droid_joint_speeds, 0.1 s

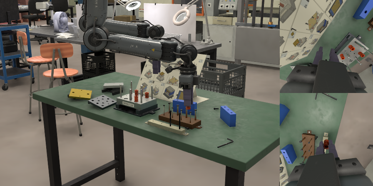R joints -12 0 6 96 -2 -83 24, 364 -290 149, 3 -2 -100, -49 -87 0, 18. L joints -20 3 -4 107 -25 -87 4, 300 199 170, 0 0 -100, -43 -90 0, 26. Torso joints 766. Base. Camera 38 -1698 622, 9 95 -29, 100 -9 -2

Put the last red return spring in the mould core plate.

[-0.42, 0.23, -0.74, 0.55, 0.32, -0.08, 0.46, 0.89, 0.00, 0.00, 0.00, 0.00, 0.00, 0.00, 0.00, 0.73, 0.000, 0.000, 0.000, 0.00]
